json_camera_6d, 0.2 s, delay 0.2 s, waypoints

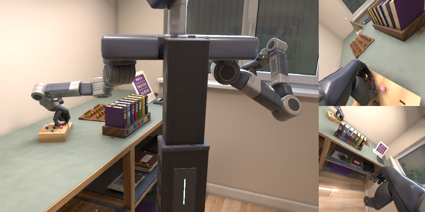R 430 -108 1487, -4 91 40, -72 -30 62, 50, tips 15 14 124, 21 79 125, 4 79 125, -13 80 122, -27 82 109. L -508 106 1568, -1 96 28, -44 24 -86, 2, tips 18 -34 106, 18 -58 108, 7 -44 68, -10 -40 60, -21 -39 55. Base. Camera 590, 2 -96 -28
{"right": {"position": [0.430, -0.108, 1.487], "rotation": [-0.693, 0.269, -0.669, -0.720, -0.305, 0.624], "gripper": 0.050, "thumb": [0.015, 0.014, 0.124], "index": [0.021, 0.079, 0.125], "middle": [0.004, 0.079, 0.125], "ring": [-0.013, 0.080, 0.122], "little": [-0.027, 0.082, 0.109]}, "left": {"position": [-0.508, 0.106, 1.568], "rotation": [0.896, 0.134, -0.424, -0.445, 0.241, -0.863], "gripper": 0.002, "thumb": [0.018, -0.034, 0.106], "index": [0.018, -0.058, 0.108], "middle": [0.007, -0.044, 0.068], "ring": [-0.010, -0.040, 0.060], "little": [-0.021, -0.039, 0.055]}, "base": [0.000, 0.000, 0.000]}

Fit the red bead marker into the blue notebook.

{"right": {"position": [0.430, -0.108, 1.488], "rotation": [-0.687, 0.270, -0.675, -0.726, -0.303, 0.618], "gripper": 0.050, "thumb": [0.015, 0.014, 0.124], "index": [0.021, 0.080, 0.125], "middle": [0.004, 0.079, 0.125], "ring": [-0.013, 0.080, 0.122], "little": [-0.027, 0.082, 0.109]}, "left": {"position": [-0.508, 0.102, 1.567], "rotation": [0.896, 0.133, -0.424, -0.445, 0.241, -0.863], "gripper": 0.000, "thumb": [0.019, -0.039, 0.103], "index": [0.019, -0.053, 0.105], "middle": [0.007, -0.044, 0.063], "ring": [-0.010, -0.042, 0.057], "little": [-0.021, -0.040, 0.052]}, "base": [0.000, 0.000, 0.000]}
